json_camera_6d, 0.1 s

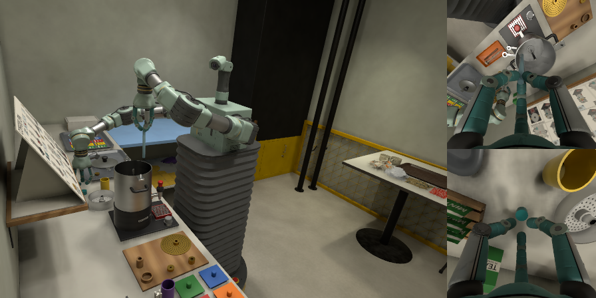R -725 169 1413, -12 93 36, 50 37 -78, 21, tips 0 -19 146, 16 9 146, -16 9 146. L -337 -90 1164, -12 93 35, 48 36 -80, 7, tips 0 10 146, 10 -6 146, -11 -6 146. Base. Camera 1573, 12 -93 -35
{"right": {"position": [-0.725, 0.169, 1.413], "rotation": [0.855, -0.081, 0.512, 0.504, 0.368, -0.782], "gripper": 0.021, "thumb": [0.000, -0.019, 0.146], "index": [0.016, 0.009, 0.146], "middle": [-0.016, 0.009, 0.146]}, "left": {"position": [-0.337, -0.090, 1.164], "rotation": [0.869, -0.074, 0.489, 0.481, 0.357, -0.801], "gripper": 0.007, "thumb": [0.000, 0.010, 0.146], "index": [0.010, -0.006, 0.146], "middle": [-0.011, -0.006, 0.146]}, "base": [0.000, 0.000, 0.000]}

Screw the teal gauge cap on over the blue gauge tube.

{"right": {"position": [-0.725, 0.168, 1.413], "rotation": [0.855, -0.079, 0.513, 0.503, 0.367, -0.782], "gripper": 0.022, "thumb": [0.000, -0.019, 0.147], "index": [0.016, 0.009, 0.146], "middle": [-0.015, 0.009, 0.146]}, "left": {"position": [-0.352, -0.099, 1.224], "rotation": [0.874, -0.063, 0.482, 0.469, 0.363, -0.805], "gripper": 0.000, "thumb": [0.000, 0.001, 0.142], "index": [-0.002, 0.001, 0.139], "middle": [0.001, 0.000, 0.140]}, "base": [0.000, 0.000, 0.000]}
